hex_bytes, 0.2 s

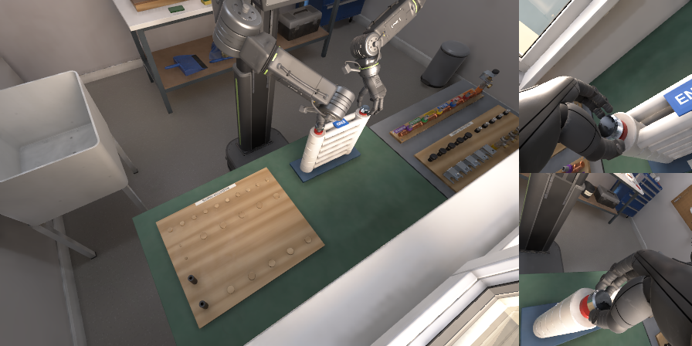R 212 599 580, -1 100 0, 25 0 97, 23, tips 11 19 104, 20 53 105, 5 55 105, -8 36 47, -18 35 43. L 388 608 670, -1 100 0, -60 -1 80, 37, tips 13 -15 104, 20 -63 105, 5 -65 105, -8 -34 55, -18 -33 50. Base. Camera 1642, 2 84 54, 100 -2 0

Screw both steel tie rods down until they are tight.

7F880581C800800800E6A8008008008008008008008008008008008008008008008008008008008008008C9800800800800800800800800800800800800800800800800800800
